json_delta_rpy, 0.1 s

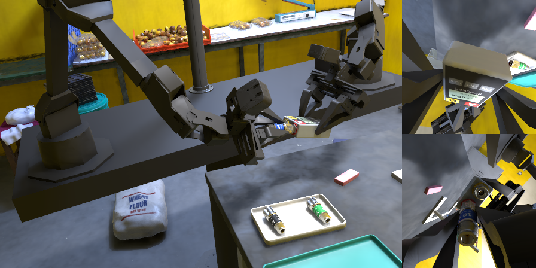R 379 -57 934, 0 95 -31, -79 19 58, 19. L 363 23 913, 1 -74 -67, 100 0 1, 54. Camera 900 -416 1245, -84 30 -45, 38 92 -10

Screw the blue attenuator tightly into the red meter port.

{"right": {"position": {"x": 0.8, "y": -0.1, "z": -0.6}, "rotation": {"roll": -0.4, "pitch": 10.4, "yaw": -3.6}, "grip": 0.14}, "left": {"grip": 0.67}}
